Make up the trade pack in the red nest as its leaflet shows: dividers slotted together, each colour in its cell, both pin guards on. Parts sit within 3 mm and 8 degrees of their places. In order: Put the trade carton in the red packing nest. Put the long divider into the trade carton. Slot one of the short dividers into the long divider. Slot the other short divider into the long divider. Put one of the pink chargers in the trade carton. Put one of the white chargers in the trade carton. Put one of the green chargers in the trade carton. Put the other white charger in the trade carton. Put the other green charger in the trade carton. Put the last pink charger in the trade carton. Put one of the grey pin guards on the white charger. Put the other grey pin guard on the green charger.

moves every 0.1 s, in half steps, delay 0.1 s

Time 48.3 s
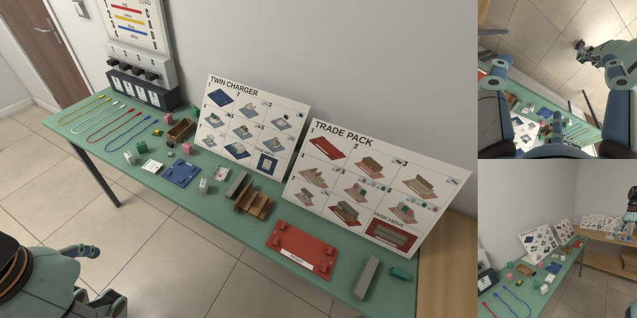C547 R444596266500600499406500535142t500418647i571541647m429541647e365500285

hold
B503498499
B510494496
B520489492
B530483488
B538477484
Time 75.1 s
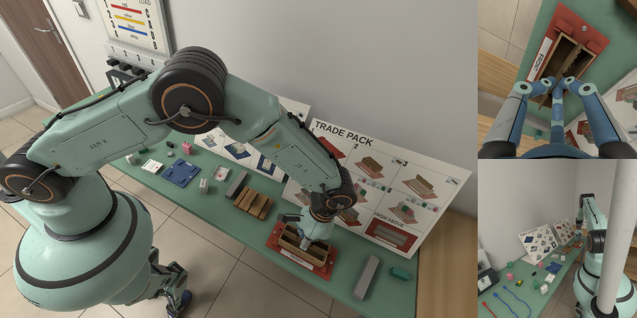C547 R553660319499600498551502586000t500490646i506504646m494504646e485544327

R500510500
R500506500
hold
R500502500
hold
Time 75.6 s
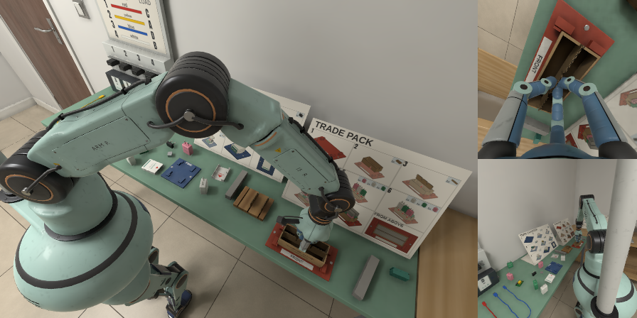C547 R553662319499600498551502586000t500490646i506504646m494504646e485545327

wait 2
Rt500505497i493496496m506496496
Rt500501500i499500500m501500500
Rt500498500i502501500m498501500
Rt500496500i504502500m497502500
Rt500496499m496502499
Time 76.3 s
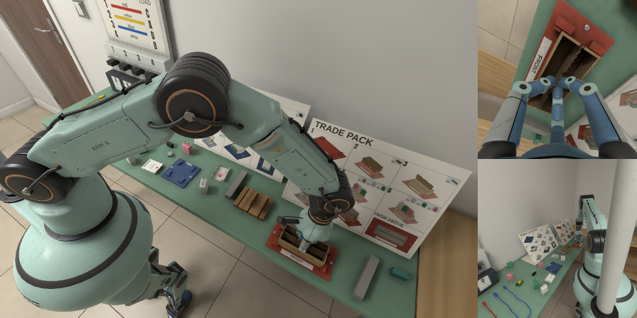C547 R553662319499600498551502586005t500487647i508505647m492505646e485545327

hold
Rt500499500i504502500m497501500
hold
Rm498501501
hold
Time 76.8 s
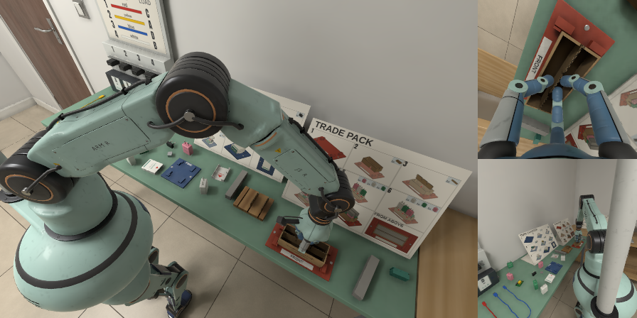C547 R553662319499600498551502586013t500485646i512508646m488507646e485545327

hold
R500486500t500495500i505502500m495503500
R500470502
R495456505500490500500i504502500
R489452512500478500500
R478460524500462500500
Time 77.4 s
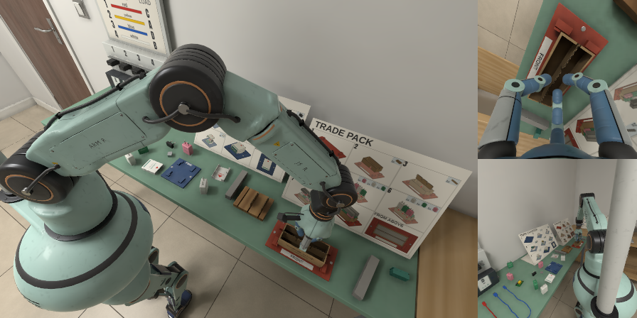C547 R552654320499600498547502588023t500480646i517510646m483510646e482539328

R472470535500448500500
R467480540502444500500
R464488543502442500500
R464494545500442502500
R464496545500442502500
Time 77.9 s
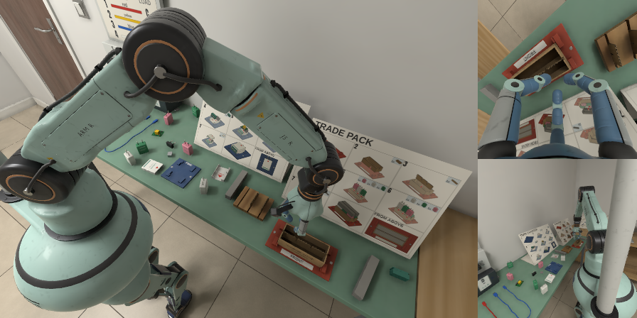C547 R544648330501600499498501600024t500480646i517510647m483510646e475530334

R464498543502442500500
R462500545502442500500
R462502545502442502500
R464502545502442502500
R464504543502442500500
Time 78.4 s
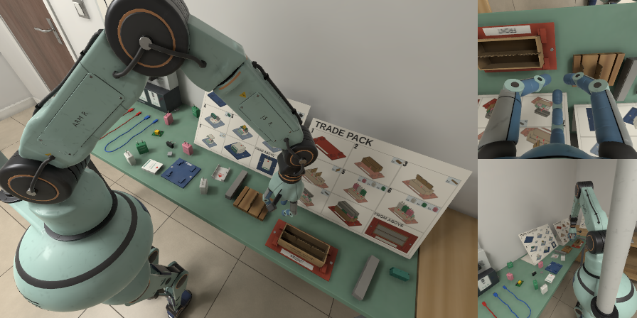C547 R534648343500600499446501584024t500480646i517510647m483510646e469525340

R465506541502444500500
R472510535500454502500
R480514524500464502500
R489516514502478500500
R497516503502490500500
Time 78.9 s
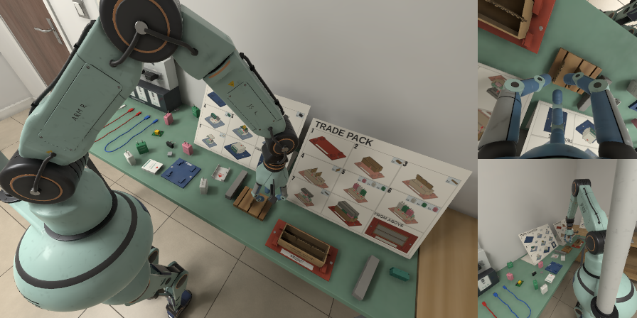C547 R526651352500600500415500553024t500480646i517510647m483510646e468524344

R500512500
R500506500
R500502500
hold
hold
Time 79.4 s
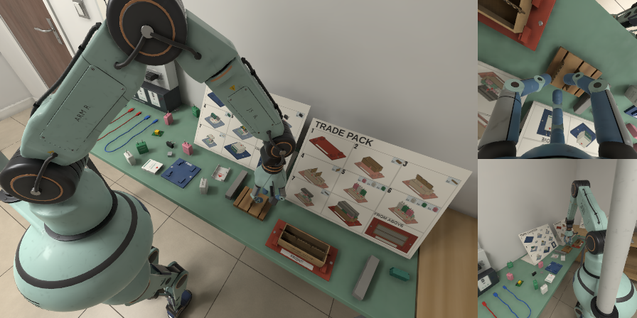C547 R526653352500600500414500551024t500480646i517510647m483510646e469525344

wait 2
R500510500
R498522502
R500532502498500500500
R500534500
R500528500
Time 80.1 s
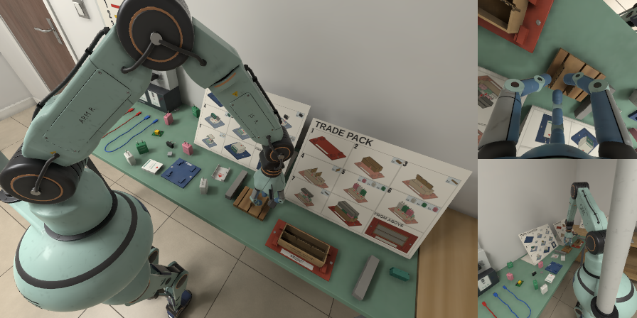C547 R526659352500600500414500551024t500480646i517510647m483510646e472528345

R500520500
R500512500
hold
R500502500
hold
hold
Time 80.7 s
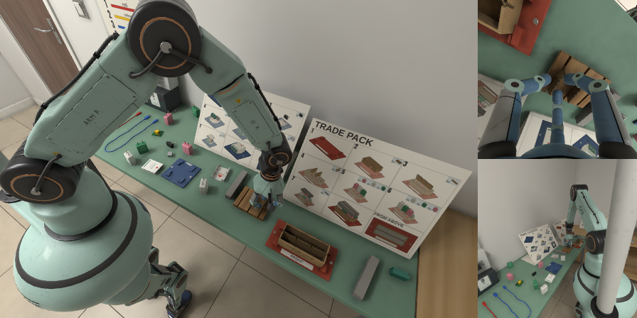C547 R526662352500600500414500551024t500480646i517510647m483510646e473530345

hold
Rt500504500i496498500m504498500
hold
Rt500504500i496498500m504498500
Rt500504500i496498500m504498500
Rt500504500i496498500m504498500
Rt500504500i496497500m504497500
